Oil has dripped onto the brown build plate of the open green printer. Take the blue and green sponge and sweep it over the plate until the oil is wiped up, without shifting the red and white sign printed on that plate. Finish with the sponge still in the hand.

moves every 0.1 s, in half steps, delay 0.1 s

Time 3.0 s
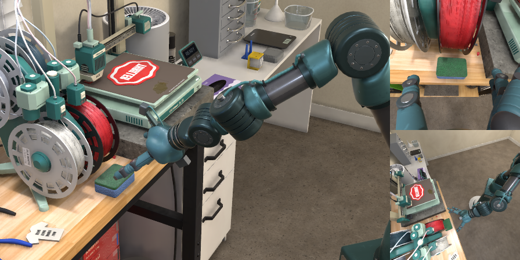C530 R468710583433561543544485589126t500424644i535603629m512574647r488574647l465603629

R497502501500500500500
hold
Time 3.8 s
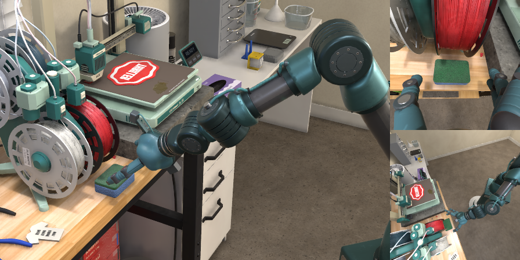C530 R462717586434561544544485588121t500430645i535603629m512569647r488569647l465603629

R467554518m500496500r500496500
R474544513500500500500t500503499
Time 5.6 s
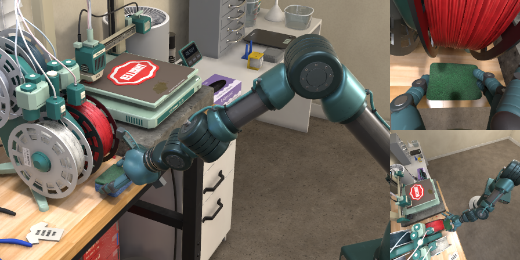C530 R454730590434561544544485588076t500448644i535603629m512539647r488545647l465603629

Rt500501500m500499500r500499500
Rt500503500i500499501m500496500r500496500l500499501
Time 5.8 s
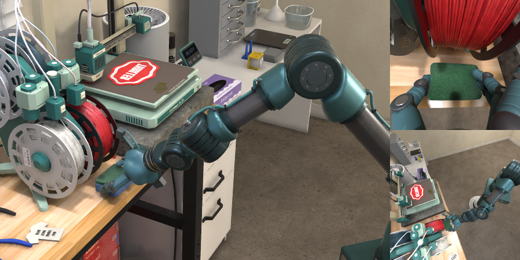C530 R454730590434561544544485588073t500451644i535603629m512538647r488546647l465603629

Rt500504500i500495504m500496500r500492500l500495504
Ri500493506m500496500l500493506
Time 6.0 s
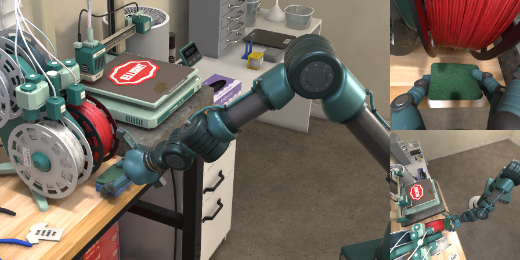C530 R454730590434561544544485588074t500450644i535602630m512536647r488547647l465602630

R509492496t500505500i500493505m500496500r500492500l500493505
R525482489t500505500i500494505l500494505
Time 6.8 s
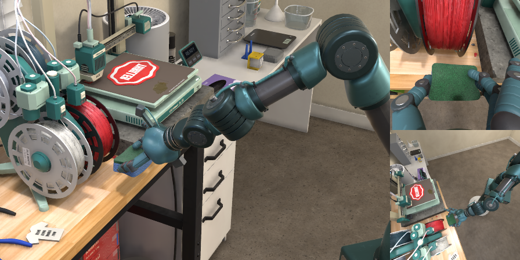C530 R468709591434561544544485588066t500452644i535593638m512530646r488543646l465593638

R530422556501500498500m500499500
R534434570t500506500r500493500
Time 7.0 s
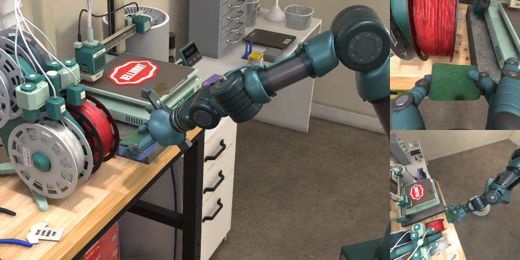C530 R470702595434561544544485588066t500452644i535588640m512530646r488542647l465588640

R536448578
R539460586
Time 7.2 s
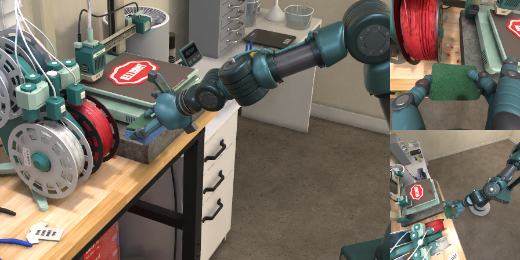C530 R474696603434561544544484588065t500453644i535588641m512530646r488542647l465588641

R538472591m500499500
R540480592
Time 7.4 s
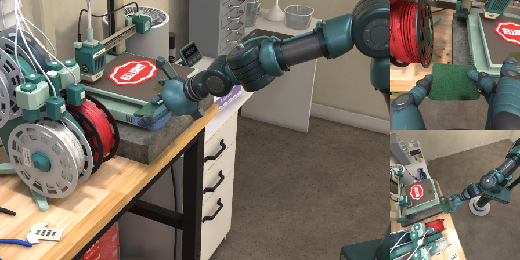C530 R478692612434561544544484588064t500453644i535588641m512530646r488542647l465588641

R539484593
R539484593502500501500
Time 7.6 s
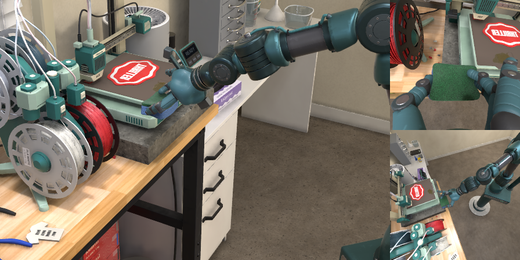C530 R482690622434561544544484588064t500454644i535588641m512529646r488542647l465588641

R538484592t500505500
R536484587
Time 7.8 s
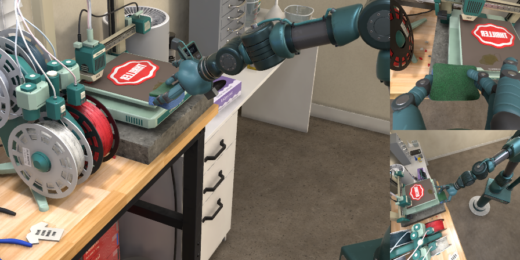C530 R486688632434561544544484588064t500454644i535588641m512529646r488542647l465588641

R529488574501500498500r500493499
R526490560m500499500
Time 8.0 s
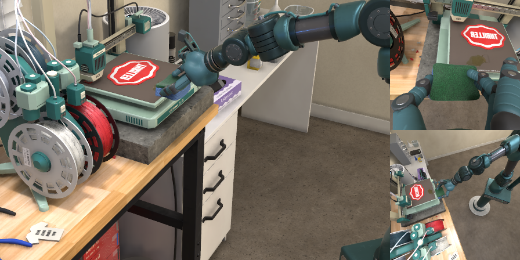C530 R490687641434561544544484588063t500454644i535588641m512529646r488542647l465588641

R516494537
R507496516t500505500
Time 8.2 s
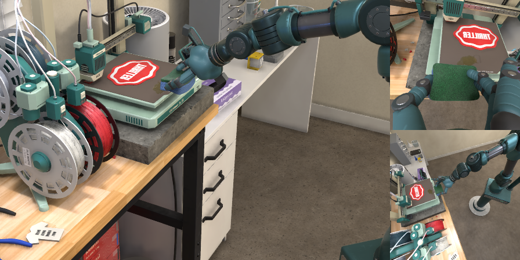C530 R493686647434561544544483588063t500454644i535588641m512529646r488541646l465588641

hold
Rr500493500
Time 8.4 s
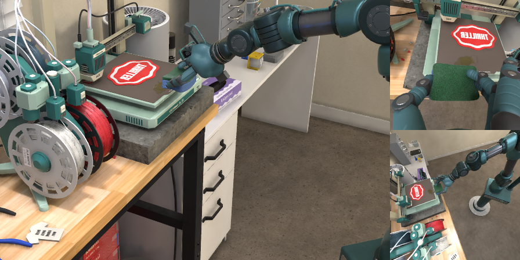C530 R493685648434561544544483588062t500454644i535588641m512528646r488541646l465588641

hold
R485506506t500505500
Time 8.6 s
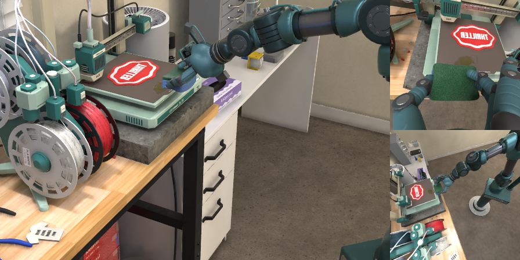C530 R493685648434561544544483588062t500454644i535588641m512528646r488541647l465588641

R464514514
R443522523
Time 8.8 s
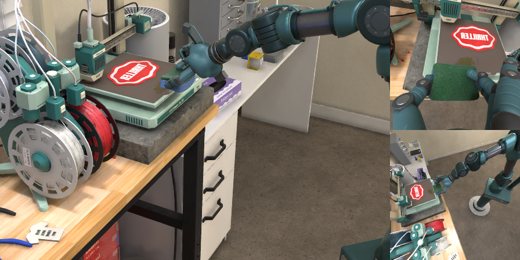C530 R491686648434561544544483588062t500454644i535588641m512528646r488541647l465588641

R430524527
R429532529
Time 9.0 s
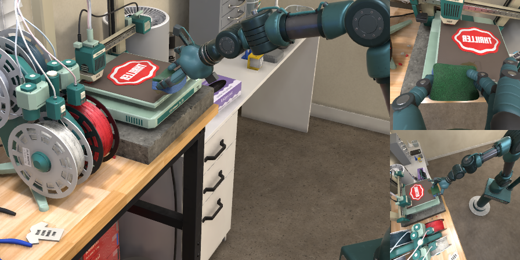C530 R484689651435561544544483588062t500454644i535588641m512528646r488541647l465588641

R437540526
R458542518
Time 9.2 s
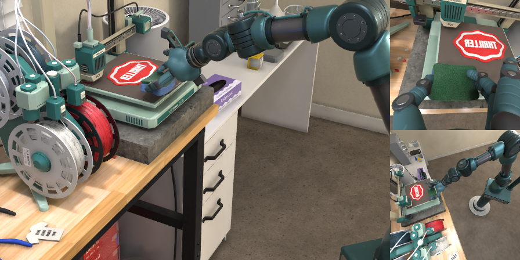C530 R477692654435561544544483588062t500454644i535588641m512528646r488541647l465588641

R480540512
R499528513
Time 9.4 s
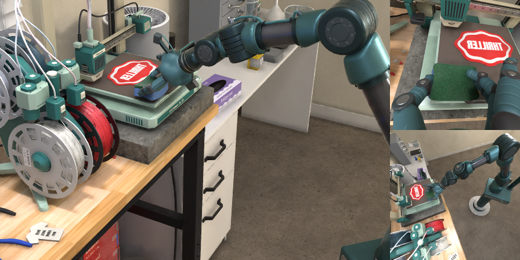C530 R473697656435561544544483588062t500454644i535588641m512528646r488541647l465588641

R511514522
R517506535
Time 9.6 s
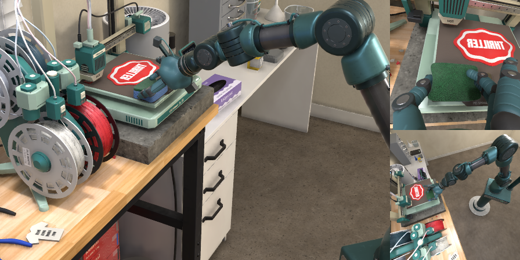C530 R473699657434561545544483588062t500454644i535588641m512528646r488541647l465588641

R525504549
R529504558
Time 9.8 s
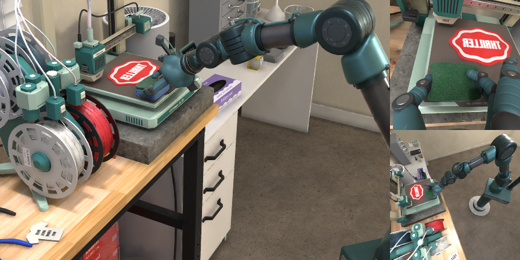C530 R476699663434561544544483588062t500454644i535588641m512528646r488541647l465588641

R534504563
R534502563
